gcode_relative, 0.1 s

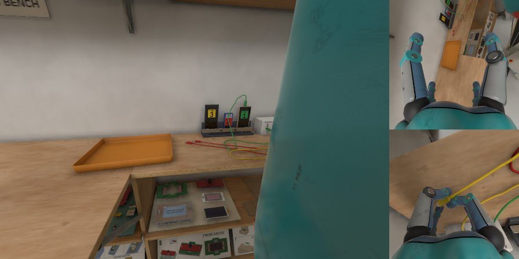R -7 -788 27, 5 -10 -99, 93 -36 8, 43, tips 0 -15 122, -10 0 107, 0 41 123, -41 0 123. L 343 41 443, 6 -83 -55, -100 -2 -9, 126, tips 0 73 123, 73 0 123, 0 -73 123, -73 0 123. Base. Head -57 20. Camera 126 -78 281, 51 -79 -34, -84 -54 0

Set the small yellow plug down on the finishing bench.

T1 G91 G1 X0.4 Y0.3 Z-0.9 A0.0 B0.0 C0.0 S27.5
